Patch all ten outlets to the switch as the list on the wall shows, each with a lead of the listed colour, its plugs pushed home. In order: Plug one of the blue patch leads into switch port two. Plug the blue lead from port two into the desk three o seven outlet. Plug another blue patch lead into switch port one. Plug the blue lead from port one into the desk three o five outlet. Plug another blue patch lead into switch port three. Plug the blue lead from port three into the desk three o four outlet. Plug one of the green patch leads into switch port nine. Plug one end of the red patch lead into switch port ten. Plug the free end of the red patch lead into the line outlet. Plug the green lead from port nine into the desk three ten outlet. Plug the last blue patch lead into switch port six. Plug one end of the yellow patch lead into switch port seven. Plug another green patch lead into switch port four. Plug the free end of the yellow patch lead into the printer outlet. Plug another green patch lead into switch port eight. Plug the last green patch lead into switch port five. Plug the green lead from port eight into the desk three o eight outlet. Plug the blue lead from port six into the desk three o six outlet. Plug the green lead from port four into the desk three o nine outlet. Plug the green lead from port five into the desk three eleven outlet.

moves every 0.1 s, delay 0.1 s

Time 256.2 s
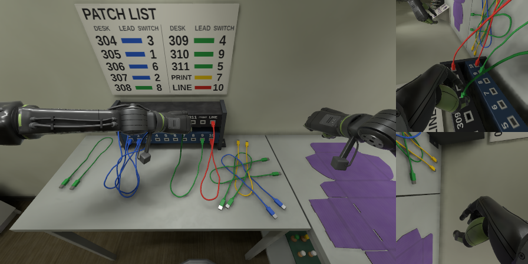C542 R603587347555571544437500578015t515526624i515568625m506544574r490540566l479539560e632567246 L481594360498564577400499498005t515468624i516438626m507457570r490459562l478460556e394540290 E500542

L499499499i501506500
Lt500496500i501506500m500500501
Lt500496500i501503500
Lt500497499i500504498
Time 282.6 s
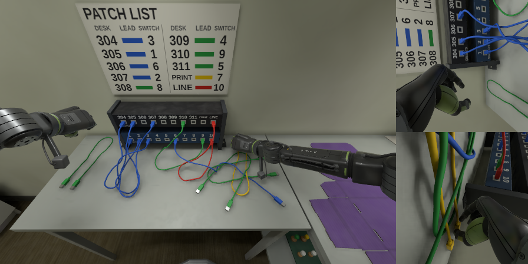C542 R549636379517558580402501520009t515530624i515564625m507543574r490541566l479539559e610569289 L395586344444571542440500420016t515475624i515432625m506456574r490460566l478461559e367551242 E500542

Rt500503500i501495500
Rt500504500i501495500
Rt500504500i500495500
Rt500503499i500496499
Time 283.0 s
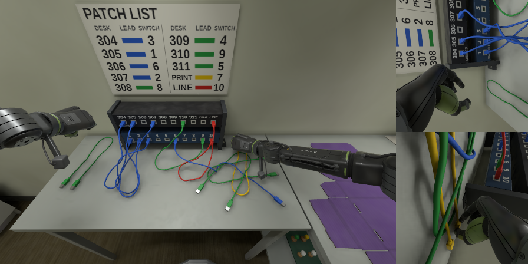C542 R549636379517558580402501520004t515532624i516559626m507543574r490541566l479539559e610569289 L395586344444571542440500420016t515475624i515432625m506456574r490460566l478461559e367551242 E500542

Rt501510497i501490496m500500498r500500498l500501498
Rt502517494i503483493m500500497r500500497l501500497
Rt502518494i503483493l501501497
Rt502519494i503482493m500500497r500500497l501501497
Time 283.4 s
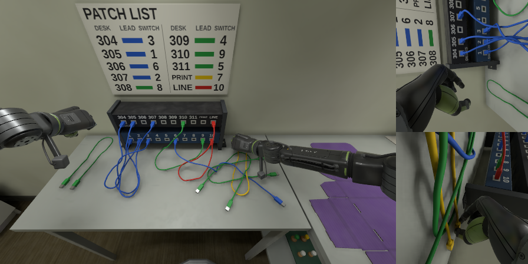C542 R549636379517558580402501520002t515533624i516557625m507543572r490541564l479539557e610569289 L395586344444571542440500420016t515475624i515432625m506456574r490460566l478461559e367551241 E500542

Rt502518494m500500497r500500497
Rm500500497l500500498
Rm500500497r500500497l500500498
hold
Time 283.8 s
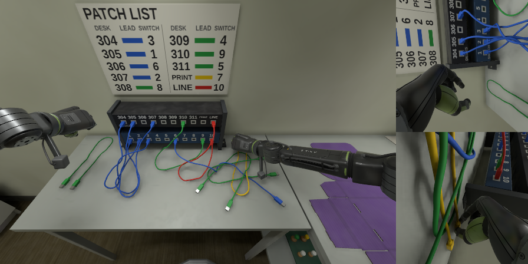C542 R549636379517558580402501520001t515534624i516557625m507544568r490541560l479540554e610569289 L395586344444571542440500420016t515475624i515432625m506456574r490460566l478461559e367551242 E500542

R499489494501500500500m500500497r500501497l500501498
R497471484501499501500
R495462473501499501500m500500497r500501498l500501498
R492466463500499500500
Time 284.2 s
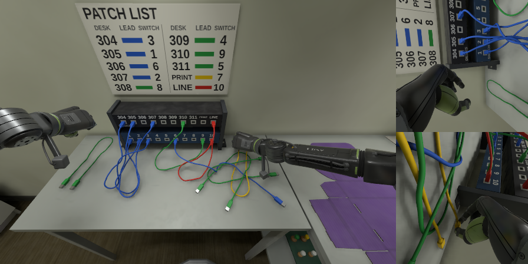C542 R547624371515557581402500519001t515534624i516557625m507544565r490542557l478541552e614562286 L395586344444571542440500420016t515475624i515432625m506456574r490460566l478461559e367551241 E500542

R488470459500498500500m500501498r500501498l500501499e512474486 Le500500500
R486468462500498500500
R483463470499498500500
R480458480499497500500
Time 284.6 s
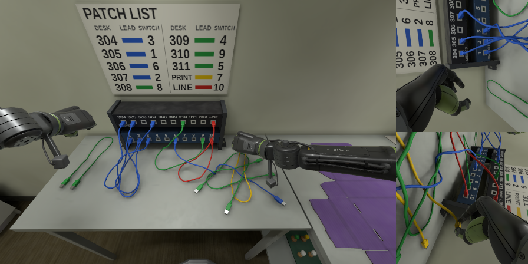C542 R541611357513557581401499516002t515534624i516557625m507545564r490542556l478542551e618550281 L395586344444571542440500420016t515475624i515432625m506456574r490460566l478461559e367551242 E500542

R478455487499496500500
R476455491499496500500
R471459492499496500500
R464465491499495500500e477465512
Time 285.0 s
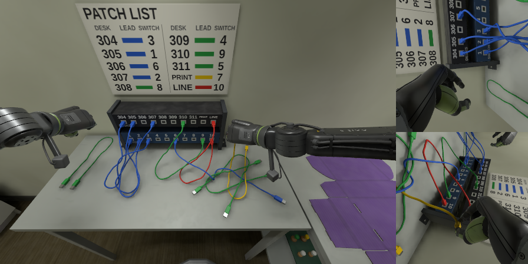C542 R530592352508558581401500510002t515534624i516557625m507545564r490542556l478542551e614535282 L395586344444571542440500420016t515475624i515432625m506456574r490460566l478461559e367551242 E500542

R458475490499494500500
R454485489499493500500
R455497490499493500500
R461508493499494501500
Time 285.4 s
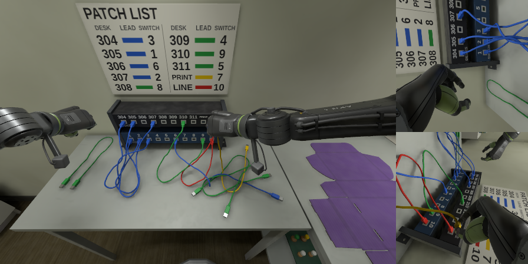C542 R510586348500560580400500500002t515534624i516557625m507545564r490542556l478542551e601527291 L395586344444571542440500420016t515475624i515432625m506456574r490460566l478461559e367551242 E500542

R474520499499496501500
R490532506e489526518
R497538510500499501500
R495539510
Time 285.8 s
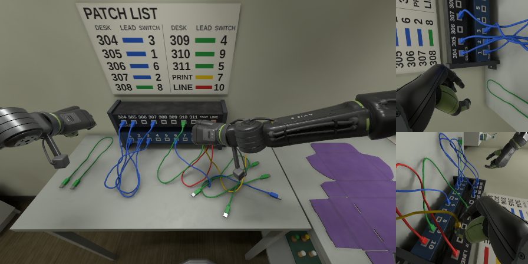C542 R502599350497561579400500497002t515534624i516557625m507545564r490542556l478542551e595537299 L395586344444571542440500420016t515475624i515432625m506456574r490460566l478461559e367551242 E500542

R486532508
R474523505501499500500
R466513503
R463506501
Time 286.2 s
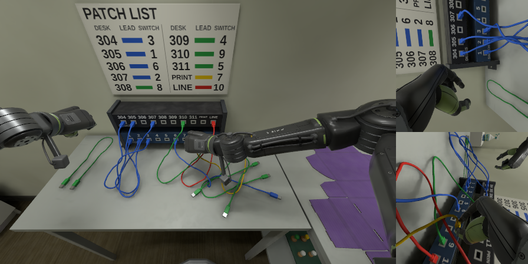C542 R492610353496560580400500496002t515534624i516557625m507545564r490542556l478542551e586549306 L395586344444571542440500420016t515475624i515432625m506456574r490460566l478461559e367551241 E500542

R468504502e469503512
R480509506
R493513510
R504515511
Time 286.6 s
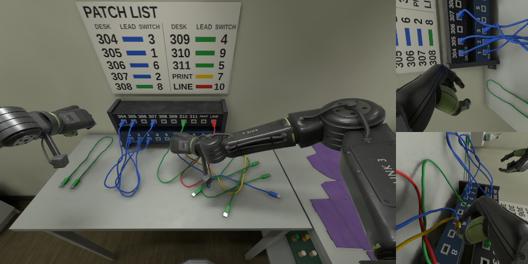C542 R482615357496560580400500496002t514534624i516557625m507545564r490542556l478542551e576551310 L395586344444571542440500420016t515475624i515432625m506456574r490460566l478461559e367551242 E500542

R509512509
R506506504
R502501500
hold
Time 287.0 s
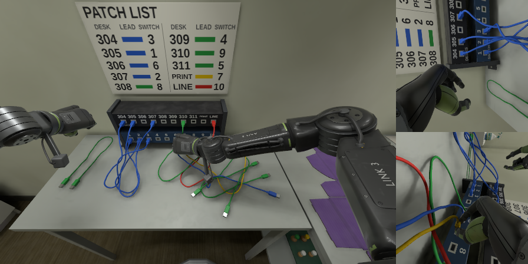C542 R484617358496560580400500495002t514534624i516557625m507545564r490542556l478542551e577554310 L395586344444571542440500420016t515475624i515432625m506456574r490460566l478461559e367551242 E500542

R501499500
R501500501502502503500
R500502504508505507500
R500502505509506507500
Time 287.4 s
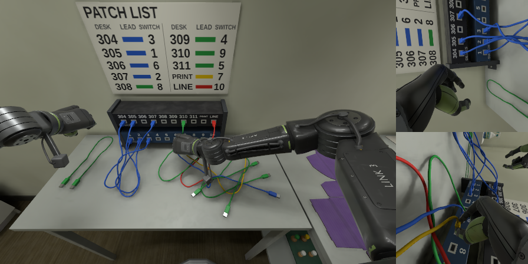C542 R483618360496556583400495499002t514534624i516557625m507545564r490542556l478542551e578561309 L395586344444571542440500420016t515475624i515432625m506456574r490460566l478461559e367551242 E500542

R501500506506504505500t502516495i503483494m500500499r499501500
R500499506
R500499505
R501499504
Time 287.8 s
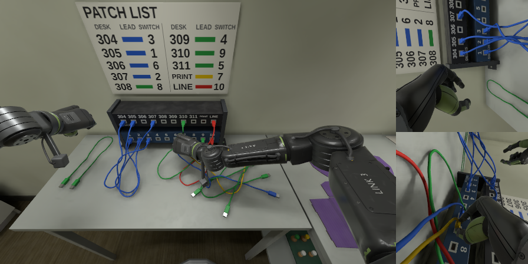C542 R483618362497551586400491502002t514533624i516556626m507545563r490543556l478542551e578566309 L395586344444571542440500420016t515475624i515432625m506456574r490460566l478461559e367551242 E500542

hold
hold
R501500503
R501501503
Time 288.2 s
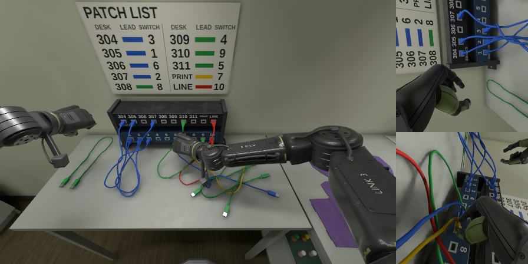C542 R483618362497551586400491502002t514533624i516556626m507545563r490543556l478542551e578567309 L395586344444571542440500420016t515475624i515432625m506456574r490460566l478461559e367551242 E500542

R501500502
R500498502
R501497502
R502497502
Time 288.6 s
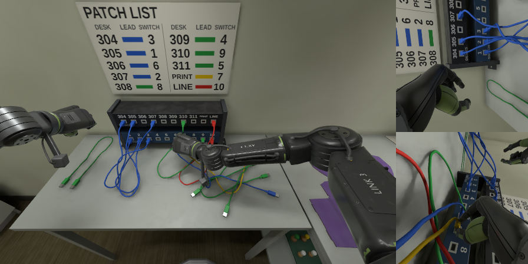C542 R483618362497551586400491502002t514533624i516556626m507545563r490543556l478542551e578566309 L395586344444571542440500420016t515475624i515432625m506456574r490460566l478461559e367551242 E500542

R503498502
R503500502
R502500502
R501499502
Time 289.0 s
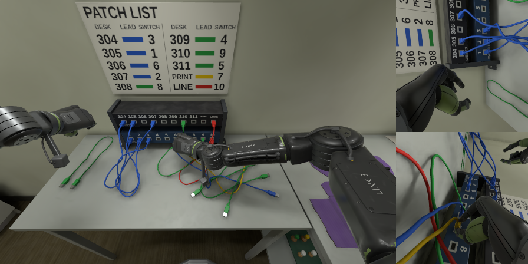C542 R483618363497551586400491502002t514533624i516556626m507545563r490543556l478542551e579567309 L395586344444571542440500420016t515475624i515432625m506456574r490460566l478461559e367551242 E500542

hold
R501499501
hold
hold
R501499504t502520493i503482492
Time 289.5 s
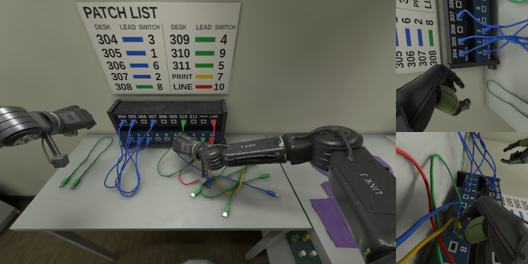C542 R483618363497551586400491502002t514533624i516556626m507545563r490543556l478542551e578567309 L395586344444571542440500420016t515475624i515432625m506456574r490460566l478461559e367551242 E500542

R501498506i503481492
R502498509t503520493
R502499511
hold
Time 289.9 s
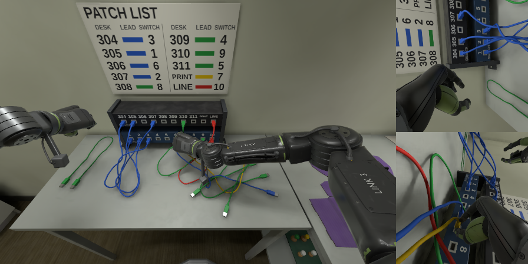C542 R483618364497551586400491501002t515533624i516556625m507545563r490543556l478542551e578566310 L395585345444571543440500420016t515475624i515432625m506456574r490460566l478461559e367551243 E500542

hold
hold
hold
hold
R502499503t502519494i503484493m500500501
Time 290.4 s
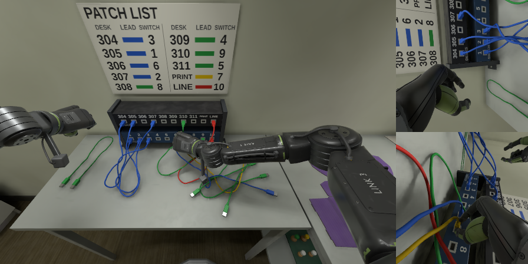C542 R483618365497551586400491501002t515533624i516556625m507545563r490543556l478542551e578566309 L395586345444571543440500420016t515475624i515432625m506456574r490460566l478461559e367551243 E500542

R501499498t501511497i501493497m500499505r500498504l500500502
R500499498t500501499i499503499m499499510r501496506l501498504
R500499497t500498500i499506500m499500507r500498505l501497507e498495501
R500499495498499498500i499507500m500500503r500500503l501498507e497489502
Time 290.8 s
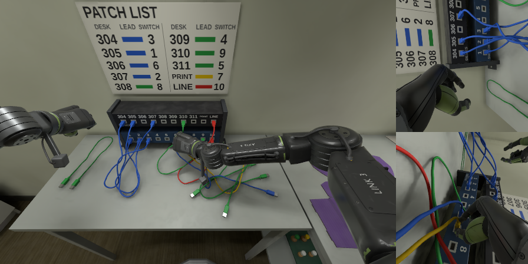C542 R483618363497551586400491502005t514532624i516559625m506544571r490540561l479540555e578566309 L395586344444571542440500420016t515475624i515432625m506456574r490460566l478461559e367551242 E500542

R501499493496497495500t501499500m500500502r500500502l500499506
R502500491495497494500i500502500m500500503r500500502l500500504
R502500491496498495500m500500502r500500502l500500503
R502500494497499497500m500500502r500500502
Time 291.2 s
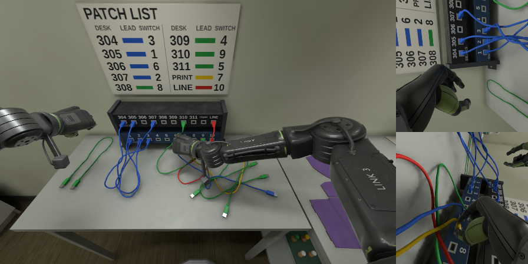C542 R483619360498556583400499499008t515531624i516563625m506544573r490540564l479539561e577560310 L395587344444571542440500420016t515475624i515432625m506456574r490460566l478461559e367551242 E500542

Rr500500502
hold
hold
Rt500504500i500496500l500500499
Rl500500498
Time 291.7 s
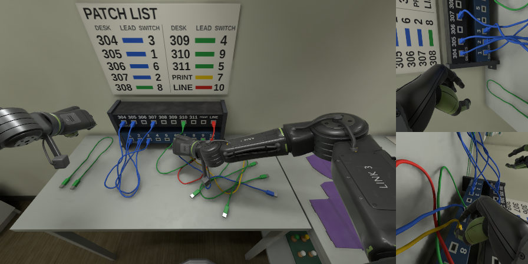C542 R484619359499557582400500498007t515531624i516563625m506544574r490540566l479539562e576559310 L395586344444571542440500420016t515475624i515432625m506456574r490460566l478461559e367551242 E500542

Rt500504500i500496500
Rt499504500i500496500
Rt499504500i500496500
Rt500504500i501496500
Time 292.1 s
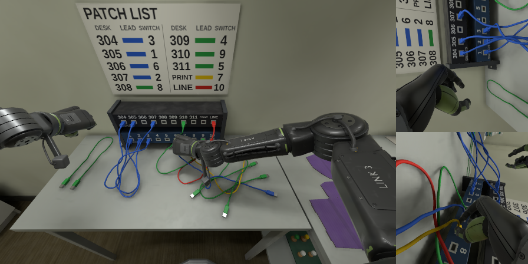C542 R484619359499557582400500499000t515536624i516558625m506544574r490540566l478539560e576558310 L395586344444571542440500420016t515475624i515432625m506456574r490460566l478461559e367551242 E500542

Rt500499500i500496500
Ri500495500
Rt501509497i501492497m500500499r500500499l500500499
Rt502519494i503485493m500500497r500500497l501500497
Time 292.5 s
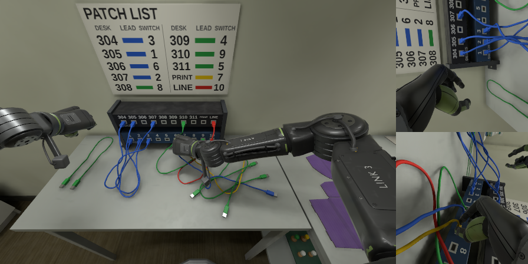C542 R483619359499557582400500498000t515535625i516554626m506544574r490540566l478539560e576558310 L395586344444571542440500420016t515475624i515432625m506456574r490460566l478461559e367551242 E500542

Rt503526490i504479489
Rm500500497r500500497
Rm500500497r500500497l501501497
Rm500500497
Rm500500497r500500497
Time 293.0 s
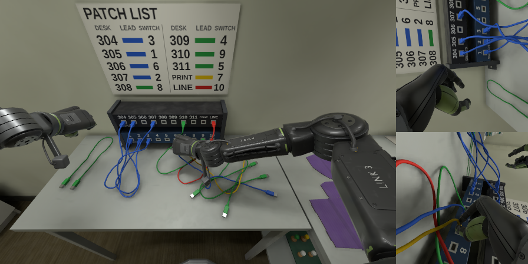C542 R484619360499557582400500499000t515539624i517555625m506544570r490540562l479539556e576558310 L395586344444571542440500420016t515475624i515432625m506456574r490460566l478461559e367551242 E500542

Rm500500497r500500497l500500498
hold
R501499501t503526489i504476488m500500497r500501497l500500498
R501499504t503526488i504475487m500500497l500501498
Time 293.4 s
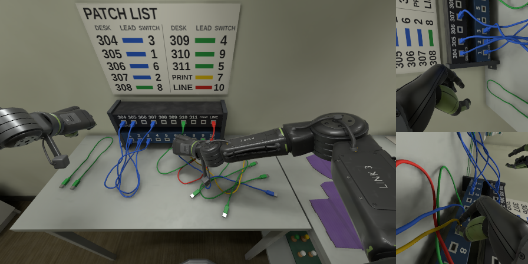C542 R483619360499557582400500498000t516539624i517555625m506544566r490540558l479540553e576558310 L395586344444571542440500420016t515475624i515432625m506456574r490460566l478461559e367551242 E500542

R501498506
R502498508t503526488m500501498r499501499
R502498510
R503497512r500501499l500501499
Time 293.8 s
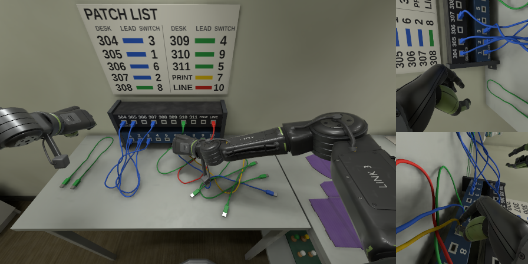C542 R483619361498558582400500498000t516539624i517554625m506545564r490541557l479541552e575558311 L395586345444571543440500420016t515475624i515432625m506456574r490460566l478461559e367551243 E500542

R503497512
R503497513
hold
hold
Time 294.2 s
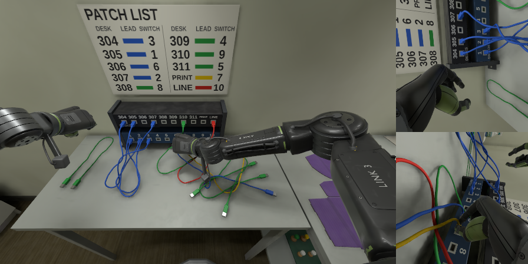C542 R483619362498558581400500498000t517539624i517554625m506545563r490542556l478542551e575558311 L395586345444571543440500420016t515475624i515432625m506456574r490460566l478461559e367551243 E500542

hold
hold
R502499506t501523490i504479490r499501501l500500501
R501499500t500510496i501492496m500498503r500499502l501498502
R500499499501500500500t499493500i499508500m500499508r500499506l500499504
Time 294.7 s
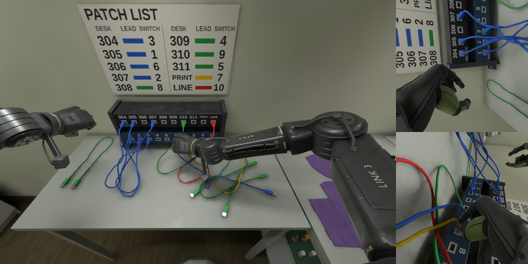C542 R483618361499557582400500498000t516538624i516554625m506544564r490542557l478541552e576558310 L395586344444571542440500420016t515475624i515432625m506456574r490460566l478461559e367551242 E500542

R501497497t499488500i499513500m500499509r500498509l500498505
R507486483t499487501i499515501m500500507l500499504
R516476471i499510501l500499503e518480494
R533478478t500496500i500503500m500500502l500500503 Le500501500
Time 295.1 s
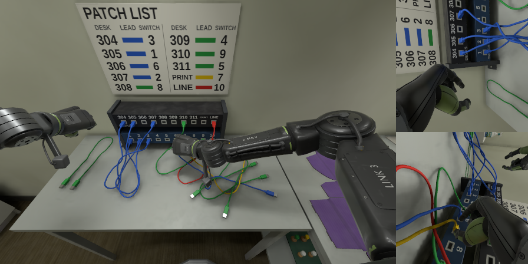C542 R486614354498557582400500498015t515526625i515568625m507543573r490540565l479539557e581554308 L395587344444571542440500420016t515475624i515432625m506456574r490460566l478461559e367551241 E500542

R545483493500501500500t500500499
R540476496499504500500t500501500i500499500
R527460492500507500500
R512453487500508500500e506460489
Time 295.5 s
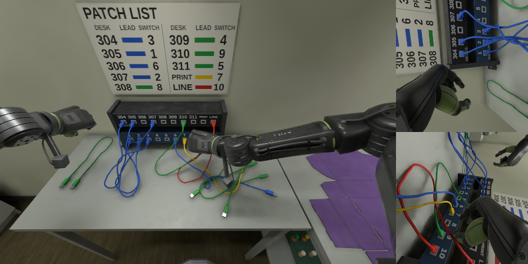C542 R502601351502557582400499503015t515526624i515568625m507543574r490540566l478540559e594544301 L395586344444571542440500420016t515475624i515432625m506456574r490460566l478461559e366551242 E500542

R503452485499510500500
R501468486499514500500l501499500
R502486489499518500500
R503496492500519500500
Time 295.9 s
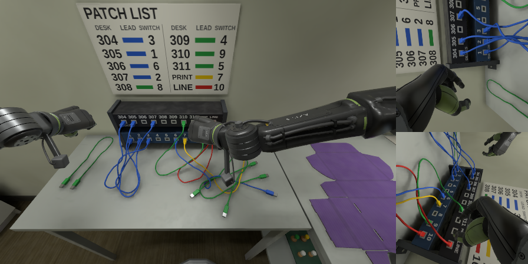C542 R504588345519558579403499524015t515526625i515568625m507543574r490540566l479539559e590532301 L395586344444571542440500420016t515475624i515432625m506456574r490460566l478461559e367551242 E500542

R503499493500519500500
R503501492500519500500e471495511
R503501492500519500500e470496510
R503501492500519500500e471500510
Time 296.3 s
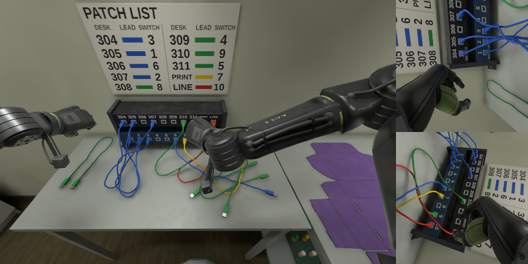C542 R506588342541558570414499550015t515526625i515568625m507543574r490540566l479539559e578531305 L395586344444571542440500420016t515475624i515432625m506456574r490460566l478461559e367551242 E500542

R503502493500519500500e472501509
R504502493500519501500e472501507
R504502493500519501500
R504501494499518500500
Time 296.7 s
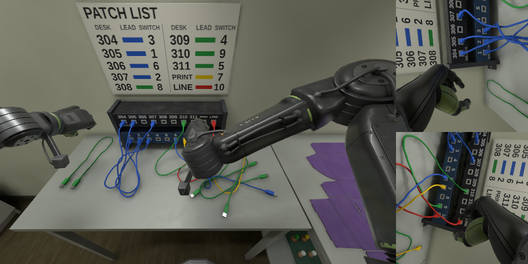C542 R508589338560559553434499575015t515526625i515568625m507543574r490540566l479539559e566532308 L395586344444571542440500420016t515475624i515432625m506456574r490460566l478461559e367551242 E500542

R504501494499518500500
R504501493500519501500e476502503
R504502493500519500500e473491499
R504501494500518500500e473486496
